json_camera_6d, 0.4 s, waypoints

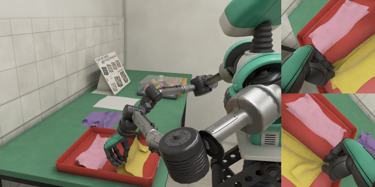R -26 199 1144, 12 96 25, -98 8 17, 0, tips 16 31 123, 21 44 123, 4 43 123, -12 47 122, -28 88 110. L -76 255 959, 19 95 26, 91 -7 -40, 0, tips 17 -32 123, 21 -46 124, 5 -43 123, -12 -47 122, -28 -49 110. Base. Camera 585, 2 -95 -30
{"right": {"position": [-0.026, 0.199, 1.144], "rotation": [-0.140, 0.262, -0.955, -0.983, 0.076, 0.165], "gripper": 0.000, "thumb": [0.016, 0.031, 0.123], "index": [0.021, 0.044, 0.123], "middle": [0.004, 0.043, 0.123], "ring": [-0.012, 0.047, 0.122], "little": [-0.028, 0.088, 0.110]}, "left": {"position": [-0.076, 0.255, 0.959], "rotation": [0.358, -0.316, 0.878, 0.914, -0.071, -0.398], "gripper": 0.000, "thumb": [0.017, -0.032, 0.123], "index": [0.021, -0.046, 0.124], "middle": [0.005, -0.043, 0.123], "ring": [-0.012, -0.047, 0.122], "little": [-0.028, -0.049, 0.110]}, "base": [0.000, 0.000, 0.000]}

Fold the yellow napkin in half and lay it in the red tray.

{"right": {"position": [-0.033, 0.206, 1.148], "rotation": [-0.143, 0.261, -0.955, -0.980, 0.101, 0.174], "gripper": 0.000, "thumb": [0.020, 0.062, 0.109], "index": [0.018, 0.027, 0.114], "middle": [0.005, 0.036, 0.119], "ring": [-0.013, 0.047, 0.122], "little": [-0.027, 0.088, 0.110]}, "left": {"position": [-0.085, 0.258, 0.962], "rotation": [0.355, -0.324, 0.877, 0.898, -0.141, -0.416], "gripper": 0.000, "thumb": [0.019, -0.067, 0.106], "index": [0.018, -0.027, 0.114], "middle": [0.005, -0.036, 0.119], "ring": [-0.012, -0.047, 0.122], "little": [-0.028, -0.049, 0.110]}, "base": [0.000, 0.000, 0.000]}
